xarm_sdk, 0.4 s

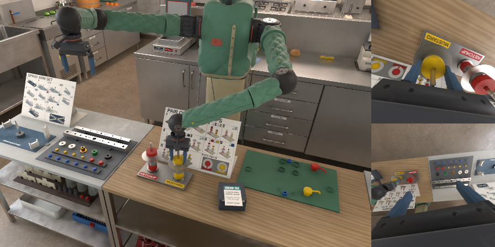R 861 -517 585, 0 0 -100, 0 -100 0, 110. L 800 -116 138, 0 0 -100, 0 -100 0, 55. Base. Camera 1820 171 1044, -81 -20 -55, -24 97 0
right.set_servo_cartesian([861.2, -517.4, 584.8, 180.0, 0.0, 0.0])
right.set_gripper_position(850)
left.set_servo_cartesian([800.2, -116.3, 138.4, -180.0, -0.2, -0.2])
left.set_gripper_position(424)
base.move(0.0, 0.0, 0.0)

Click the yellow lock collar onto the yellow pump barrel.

right.set_servo_cartesian([862.4, -517.2, 584.2, 179.9, 0.1, 0.0])
left.set_servo_cartesian([800.0, -115.5, 125.9, -180.2, -0.2, -0.2])
left.set_gripper_position(350)
